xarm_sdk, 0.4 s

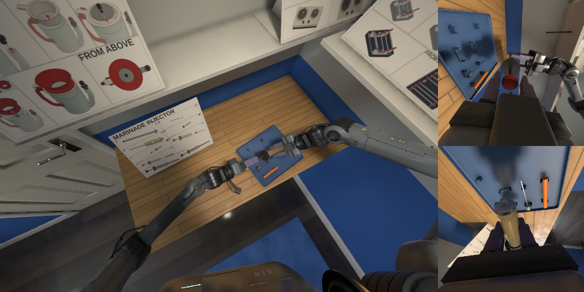R 426 -316 148, 8 53 -84, -94 -24 -25, 32. L 386 -192 172, 30 -93 -19, -13 -24 96, 43. Base. Head -9 69. Camera 215 -8 872, 36 -5 -93, -15 -99 0
right.set_servo_cartesian([425.7, -316.4, 148.1, -163.6, 28.8, -67.7])
right.set_gripper_position(290)
left.set_servo_cartesian([386.5, -192.2, 172.2, 101.2, -11.1, 15.6])
left.set_gripper_position(393)
base.move(0.0, 0.0, 0.0)
head.move(-8.6, 68.9)

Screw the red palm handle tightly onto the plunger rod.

right.set_servo_cartesian([426.5, -316.9, 148.8, -157.9, 28.8, -66.1])
right.set_gripper_position(0)
left.set_servo_cartesian([386.6, -191.6, 171.6, 102.5, 27.6, 23.6])
base.move(0.0, 0.1, 0.0)
head.move(-8.5, 68.8)
